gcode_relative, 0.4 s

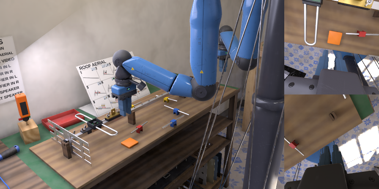R 314 -433 169, 0 0 -100, -42 -91 0, 9. L 342 336 177, 1 0 -100, -2 -100 -1, 18. Base. Camera -416 997 666, 65 -66 -38, -72 -69 -4

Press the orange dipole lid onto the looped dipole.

T1 G91 G1 X0.0 Y0.0 Z0.0 A0.0 B0.0 C0.0 S9.3
M100 (base) 0.0 -15.5 0.0
